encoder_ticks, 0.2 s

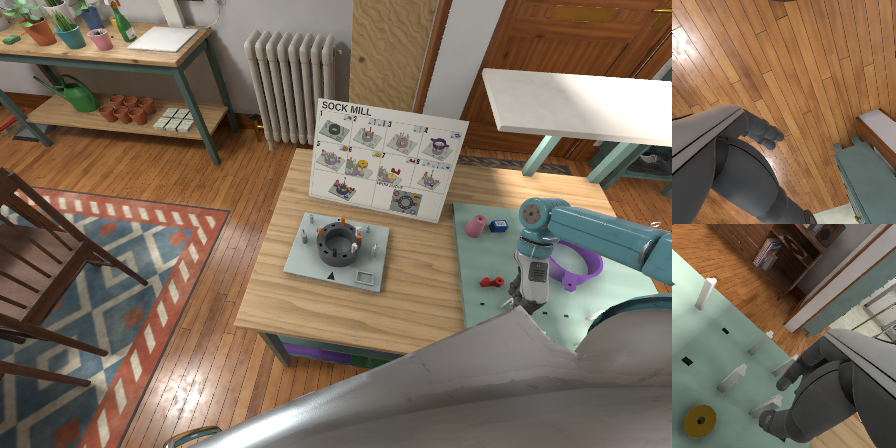R joints 1 62 -26 72 82 -91 -159, 183 -510 850, 0 -1 -100, -87 49 -1, 15, tips 15 25 124, 15 68 125, 6 43 74. L joints -45 15 -1 66 2 -56 -1, -258 381 718, -95 20 -25, -27 -9 96, 96, tips 15 12 123, 21 -106 124, 4 -106 125. Torso joints 457. Base. Head -21 54. Camera 96 -26 1505, 55 -21 -81, -36 -93 0
2054,2755,1749,2872,2981,1008,238,15,15,25,124,15,68,125,6,43,74,1532,2214,2036,2798,2070,1408,2042,96,15,12,123,21,-106,124,4,-106,125,457,0,0,2048,1811,2662

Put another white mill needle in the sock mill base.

2054,2755,1749,2872,2981,1008,238,9,15,30,124,15,63,125,6,43,74,1532,2214,2036,2798,2070,1408,2042,96,15,12,123,21,-106,124,4,-106,125,457,0,0,2048,1811,2662
